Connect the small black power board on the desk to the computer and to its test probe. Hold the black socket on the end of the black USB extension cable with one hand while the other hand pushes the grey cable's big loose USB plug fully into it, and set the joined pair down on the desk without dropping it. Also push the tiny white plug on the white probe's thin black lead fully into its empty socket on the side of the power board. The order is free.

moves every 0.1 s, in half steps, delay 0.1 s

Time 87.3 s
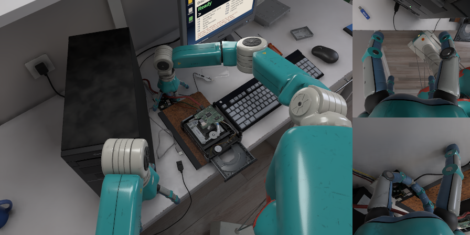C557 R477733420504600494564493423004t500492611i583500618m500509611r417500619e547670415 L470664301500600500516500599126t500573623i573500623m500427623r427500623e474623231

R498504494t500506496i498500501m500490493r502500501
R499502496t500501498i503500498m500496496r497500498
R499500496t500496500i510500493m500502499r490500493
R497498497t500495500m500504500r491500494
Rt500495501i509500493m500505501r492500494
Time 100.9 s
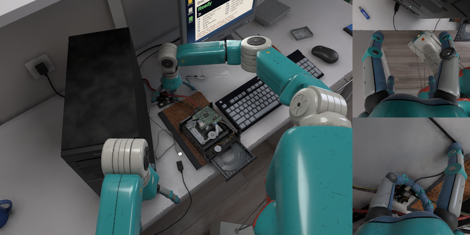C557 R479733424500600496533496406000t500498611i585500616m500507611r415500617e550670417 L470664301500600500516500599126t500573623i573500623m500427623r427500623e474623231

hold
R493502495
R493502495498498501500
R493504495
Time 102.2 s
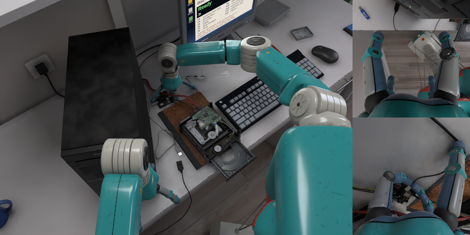C557 R479733424501600495534495406003t500492611i590500614m500508610r411500614e550670416 L470664302500600500516500599126t500573623i573500623m500427623r427500623e474623231

R495494494i505500496m500507502r494500496
R491496492r494500495
R491496492m500505502
hold
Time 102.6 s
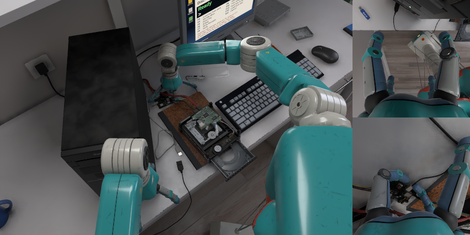C557 R479733424501600495534495406014t500486611i596500609m500514611r404500609e550670416 L470664302500600500516500599126t500573623i573500623m500427623r427500623e474623231

Rr495500495
Rr495500495
R497496497501498502500m500501500
R498496494
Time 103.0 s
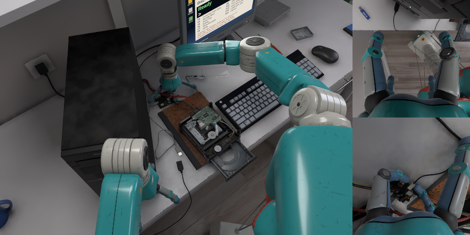C557 R478733424500600495534495406016t500486611i596500609m500516612r405500610e550670416 L470664302500600500516500599126t500573623i573500623m500427623r427500623e474623231

R495496491500496500500m500500501r494500494
hold
hold
Rm500499500r494500494
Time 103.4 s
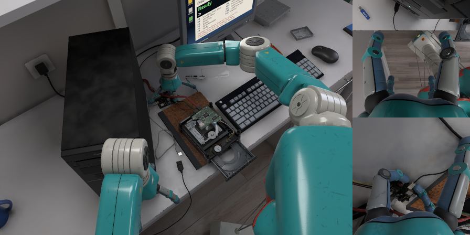C557 R478733423501600496536496407016t500486611i596500609m500515612r405500610e549670416 L470664302500600500516500599126t500573623i573500623m500427623r427500623e474623231

Rt500505500r497500497
Rr498500498
R496496495t500505500m500500499
Rt500505500
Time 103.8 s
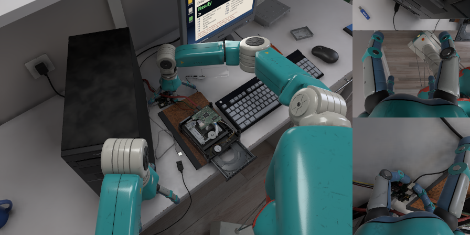C557 R478733423500600495536496407011t500489611i596500609m500514612r406500611e549670416 L470664302500600500516500599126t500573623i573500623m500427623r427500623e474623231

Rt500505500
Rt500505500
Rt500501499m500498499
Rt500502497i498500502m500494497r498500498
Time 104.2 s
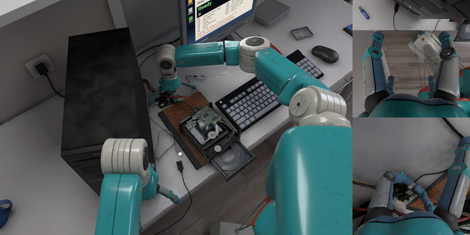C557 R478733423500600495536496407007t500495612i596500609m500515611r407500611e549670416 L470664302500600500516500599126t500573623i573500623m500427623r427500623e474623231

Rt500504496i495500504m500490495r502500501
Rr504500503
Ri495500504r505500504
Ri495500504r504500503
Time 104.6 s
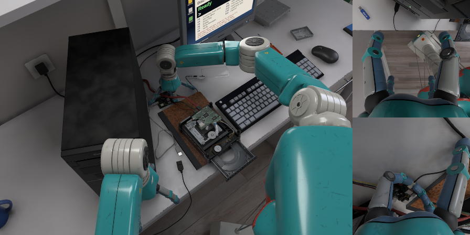C557 R478733423500600495537495407005t500494611i592500612m500512611r411500615e549670416 L470664302500600500516500599126t500573623i573500623m500427623r427500623e474623231

Ri495500504
Ri494500504r502500501
Ri494500504
R500496500
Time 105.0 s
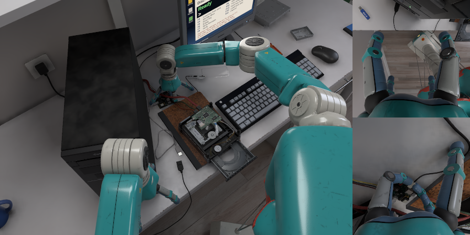C557 R478733423500600495537495407005t500494611i588500615m500512611r413500616e549670416 L470664302500600500516500599126t500573623i573500623m500427623r427500623e474623231

R503496500i494500503r504500502
R504496502i495500503r505500503
R507496502500502500500i495500503r506500503
R511498504500504500500i494500503m500494496r505500503
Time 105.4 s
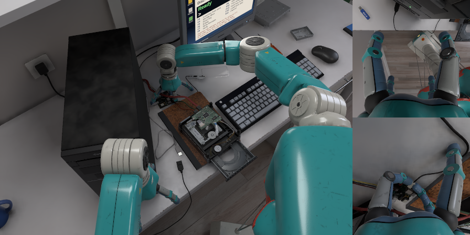C557 R478733423500600495537496407005t500494611i584500618m500512611r416500618e549670416 L469664301500600500516500599126t500573623i573500623m500427623r427500623e474623231

R512498505500504500500t500504498i496500502m500495497
R515500506501506502500t500504497i497500502m500494496r504500502
R516500507501508502500t500505497i496500502m500493496r503500501
R518500509500508500500t500505496m500492495
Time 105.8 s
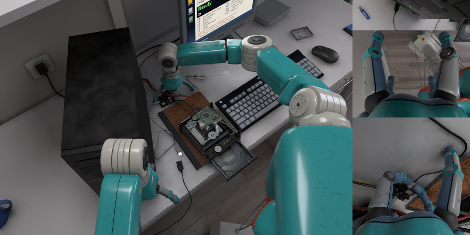C557 R480732424500600496534496406005t500494611i580500620m500512611r419500620e551669417 L469664301500600500516500599126t500573623i573500623m500427623r427500623e474623231

R518502509498506501500i497500501r503500502
R519502507498506501500i497500501r503500502
R519502507
R516502507501504502500
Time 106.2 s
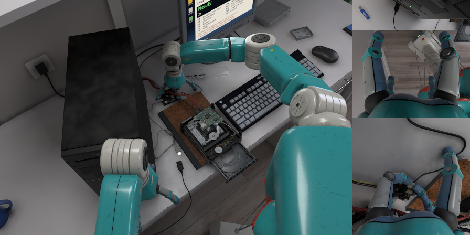C557 R483732425500600495529495404005t500494611i578500621m500512611r421500621e554669418 L469664301500600500516500599126t500573623i573500623m500427623r427500623e474623231

R514504507r501500500
R511504504
hold
Rr503500501
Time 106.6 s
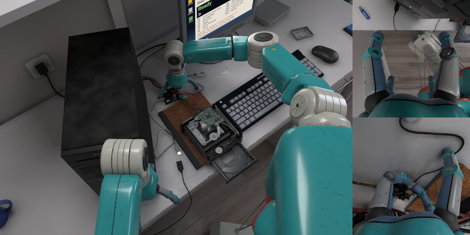C557 R485732426500600496528496404005t500494611i576500621m500512611r422500621e556668419 L469664301500600500516500599126t500573623i573500623m500427623r427500623e474623231

hold
hold
Rt500504497i501500500m500493496r500500501
Rt500499499i507500497m500497498r493500497
R503502500t500494500i511500494m500501500r485500491
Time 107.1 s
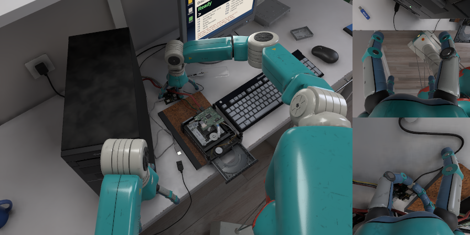C557 R485732426500600496527496404005t500494611i578500621m500512611r421500620e556668419 L469664301500600500516500599126t500573623i573500623m500427623r427500623e474623231

Rt500492500i516500490m500502500r488500492
R500500500t500493500i514500490r489500492
Rt500496500i511500491m500503500r489500490
Rt500499500i505500496r490500491
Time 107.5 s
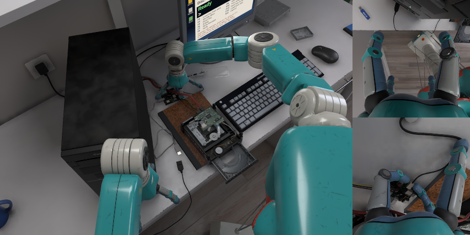C557 R485733426500600496527496404015t500485611i594500610m500514611r405500610e556668419 L469664301500600500516500599126t500573623i573500623m500427623r427500623e474623231

Rr493500493
Rr494500494
Rr497500497
Rr500500499
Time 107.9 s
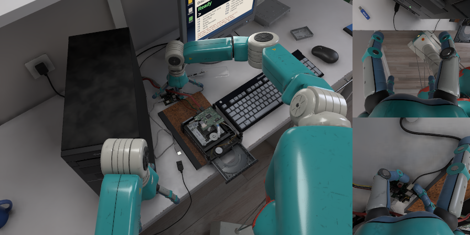C557 R485733426500600496528496404016t500486611i596500609m500515611r399500604e556668419 L469664301500600500516500599126t500573623i573500623m500427623r427500623e474623231

R503496500r502500502
R507496502m500500501r503500502
R511494504r501500501
R518488506r502500502
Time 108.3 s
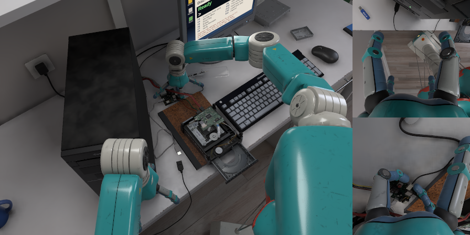C557 R486733427500600496527496404016t500486611i597500608m500515611r402500607e557668419 L469664301500600500516500599126t500573623i573500623m500427623r427500623e474623231

R524478506
R524462506
R519444504r501500501
R518428503r501500501
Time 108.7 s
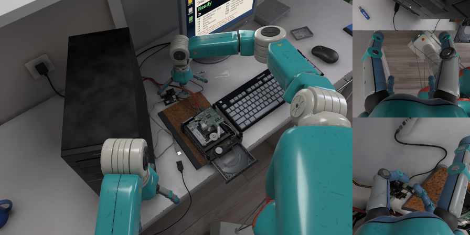C557 R490727428500600496527496404016t500486611i597500608m500515612r403500607e561664421 L469664302500600500516500599126t500573623i573500623m500427623r427500623e474623231

R520422502m500500499r501500501
R517434501
R511452501
R506474500
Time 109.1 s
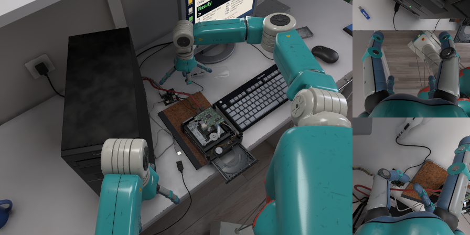C557 R493712429500600496527496404015t500486611i597500608m500514611r404500608e566654423 L470664301500600500516500599126t500573623i573500623m500427623r427500623e474623231

hold
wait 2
Rt500498502i499500501m500502502r501500501
Rt500486510i493500505m500514510r507500505
Rt500466515i485500511m500536516r515500511
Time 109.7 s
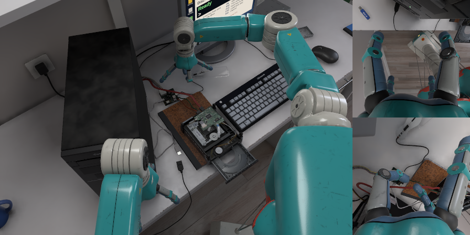C557 R494711429500600496527496404016t500485611i597500608m500515611r404500608e566653423 L469664301500600500516500599126t500573623i573500623m500427623r427500623e474623231

Rt500450510i480500513m500550511r520500513
Rt500457502i482500510m500546502r518500510
Rt500473497r512500506
hold
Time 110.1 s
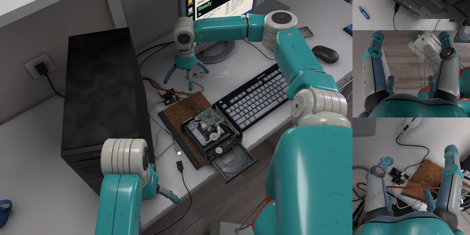C557 R494711429500600496527496404108t500439626i579500621m500560626r421500620e566653423 L469664301500600500516500599126t500573623i573500623m500427623r427500623e474623231

Rt500496499
hold
R504498502500504500500
R512498505500510500500
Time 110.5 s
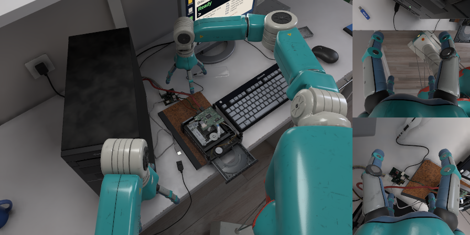C557 R494711429500600496527496404126t500428623i573500623m500573623r427500623e566653423 L469664301500600500516500599126t500573623i573500623m500427623r427500623e474623231

R523500512500518500500e520494502
R537502519502530499500e535490502
R545506522503538500500
R552510524503542500500
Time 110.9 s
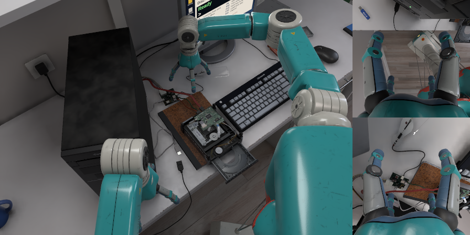C557 R498711431500600496514496401126t500427623i573500623m500573623r427500623e570652423 L469664301500600500516500599126t500573623i573500623m500427623r427500623e474623231

R550514525502542499500
R545520522502538499500
R541524520502534499500
R540528519502532499500
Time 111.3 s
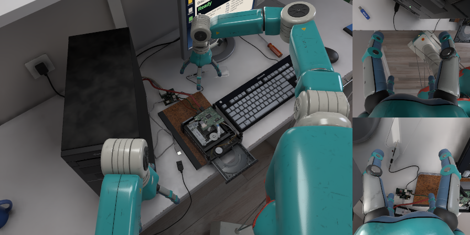C557 R508715437499600498483498402126t500427623i573500623m500573623r427500623e578647423 L470664301500600500516500599126t500573623i573500623m500427623r427500623e474623231

R535528517503528500500
R531528515503522500500
R526524512502514499500
R519520510502508499500
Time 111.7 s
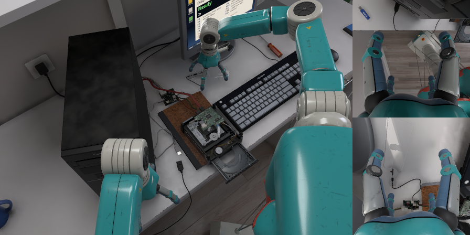C557 R516722440499600499463499407126t500427623i573500623m500573623r427500623e583645423 L470664301500600500516500599126t500573623i573500623m500427623r427500623e474623231

R512514505
R507508502
R506502500
R504500502
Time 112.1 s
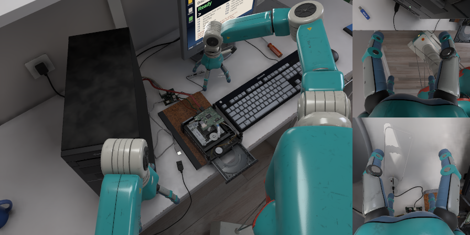C557 R519725442500600500459500409126t500427623i573500623m500573623r427500623e584646423 L470664301500600500516500599126t500573623i573500623m500427623r427500623e474623231

hold
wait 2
R502498499
R502502499
R502506499
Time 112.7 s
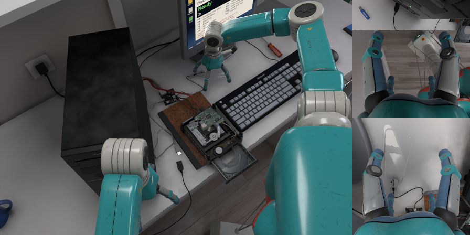C557 R519726442500600500459500409126t500427623i573500623m500573623r427500623e584647423 L470664301500600500516500599126t500573623i573500623m500427623r427500623e474623231

R500508497
R500508497
R499508498498500501500
R500504500
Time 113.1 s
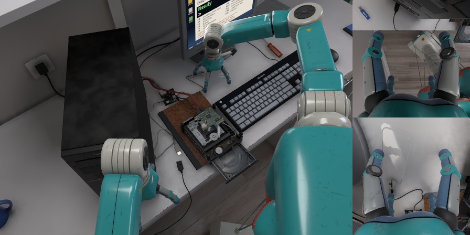C557 R519728442500600500459500409126t500427623i573500623m500573623r427500623e584648423 L469664301500600500516500599126t500573623i573500623m500427623r427500623e474623231

R502502499
hold
hold
hold
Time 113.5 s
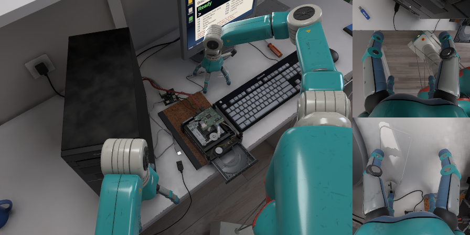C557 R519729442500600499459499409126t500427623i573500623m500573623r427500623e584649423 L469664301500600500516500599126t500573623i573500623m500427623r427500623e474623231

R503498500
R503500500
hold
R500500500
hold
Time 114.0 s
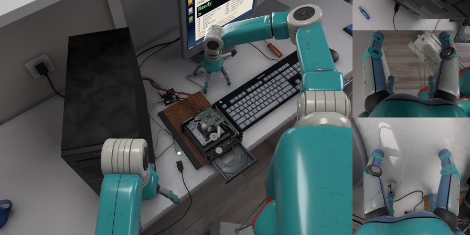C557 R519729442500600499459499409126t500427623i573500623m500573623r427500623e584649423 L470664301500600500516500599126t500573623i573500623m500427623r427500623e474623231

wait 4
R502500499
hold
hold
R503498500499500496500r501500501
R506496500498500494500
R507494499496500493500
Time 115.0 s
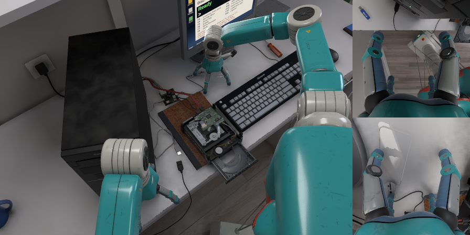C557 R519729442501600499459500409126t500427623i573500623m500573623r426500623e583650423 L470664301500600500516500599126t500573623i573500623m500427623r427500623e474623231

R508494501496500493500
R510494499498500494500
R513496500499500496500r504500501
R513496500
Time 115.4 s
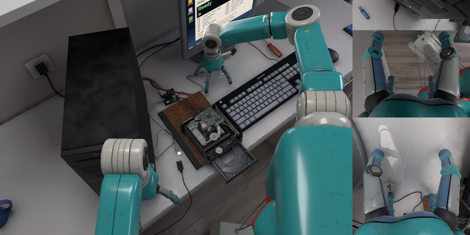C557 R521729441505600497460500409126t500427623i573500623m500573623r425500623e583649423 L469664301500600500516500599126t500573623i573500623m500427623r427500623e474623231

R513498500499500498500
R510498499r503500501
R510498499
hold
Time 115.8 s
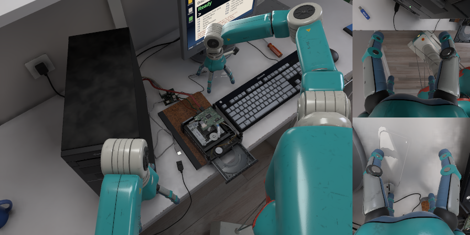C557 R523728441506600497460500409126t500427623i573500623m500573623r427500623e584648423 L470664301500600500516500599126t500573623i573500623m500427623r427500623e474623231

Rr503500502
hold
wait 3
R503502500
R507502499
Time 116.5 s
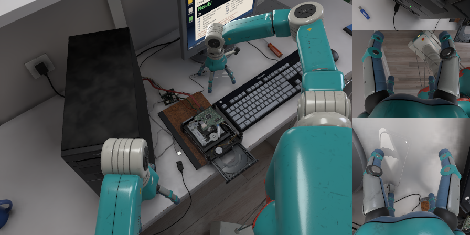C557 R524728441506600497460500409126t500427623i573500623m500573623r427500624e584647423 L470664301500600500516500599126t500573623i573500623m500427623r427500623e474623231

R512502498r503500500
R513502497
R515500496
R517500496
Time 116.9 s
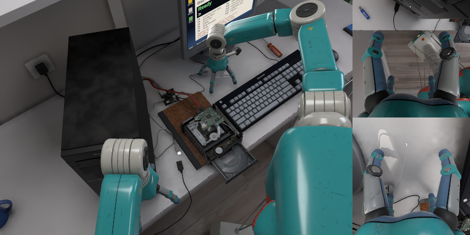C557 R525729441505600497460500409126t500427623i573500623m500573623r425500622e585646423 L469664301500600500516500599126t500573623i573500623m500427623r427500623e474623231

R516500497
R513498497
R512498498
R507498499r502500502
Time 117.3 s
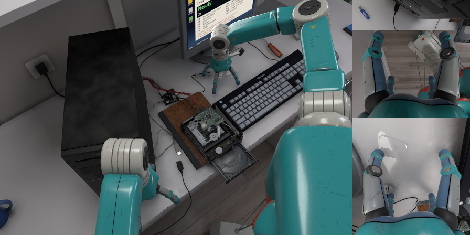C557 R528729440506600497459500409126t500427623i573500623m500573623r427500623e587644422 L470664301500600500516500599126t500573623i573500623m500427623r427500623e474623231

hold
hold
hold
R503500500
R504502499
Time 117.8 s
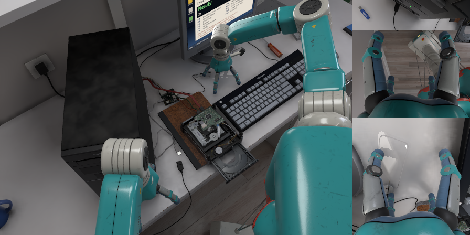C557 R529729440506600497459500409126t500427623i573500623m500573623r427500624e587643422 L470664301500600500516500599126t500573623i573500623m500427623r427500623e474623231

R507502499e509506498
R513500500
R514500498
R514498498r505500501
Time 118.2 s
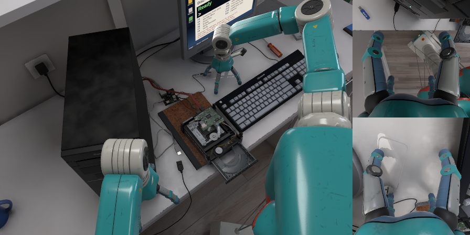C557 R530729440505600497460500409126t500427623i573500623m500573623r426500623e589643422 L470664301500600500516500599126t500573623i573500623m500427623r427500623e474623231

R510494499
R506488500
R503474500
R500464500r499500500
